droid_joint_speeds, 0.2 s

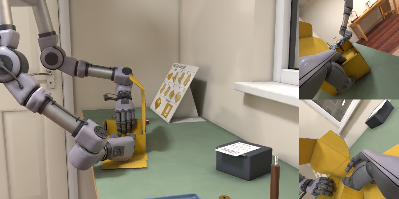R joints -1 7 54 116 -59 -35, 375 -79 866, 5 100 -3, 99 -5 -12, 6, tips 19 31 124, 22 61 124, 5 43 72, -11 41 65, -27 38 59. L joints 4 4 75 55 -85 -100, 366 146 829, 0 -24 -97, 2 97 -24, 18, tips 15 -33 123, 22 -66 125, 5 -66 125, -13 -67 121, -32 -66 109. Torso joints 725. Base. Camera 366 -1242 1180, 8 98 -16, 100 -9 -1

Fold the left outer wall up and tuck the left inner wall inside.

[0.00, 0.00, 0.00, 0.00, 0.00, 0.00, 0.87, 0.000, 0.000, 0.000, 0.000, 0.000, 0.000, 0.000, 0.000, 0.000, 0.000, 0.000, 0.000, 0.000, 0.000, 0.000, 0.00, -0.01, 0.00, 0.00, 0.00, 0.00, 1.00, 0.000, -0.015, -0.007, 0.000, 0.005, 0.000, 0.000, 0.007, -0.005, 0.000, 0.000, 0.000, -0.001, -0.005, 0.001, 0.000, 0.000, 0.000, 0.00]
